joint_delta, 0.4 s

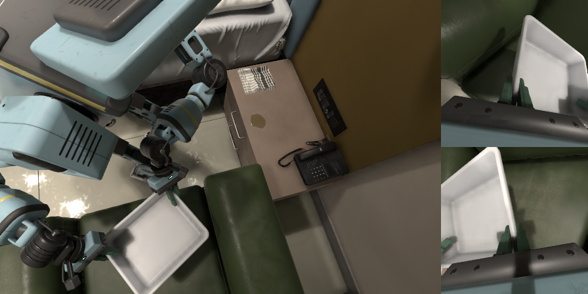R joints -31 8 54 139 -117 59 10, 176 -479 222, 54 -4 -84, -53 -79 -30, 10. L joints 86 -14 -102 95 13 -70 -88, 317 -274 219, 41 -58 -70, -53 -78 34, 11. Torso joints 285. Camera 434 -341 1049, -2 33 -94, 97 23 6

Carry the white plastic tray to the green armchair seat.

R543410402406404415445496 L450508433384453663482496
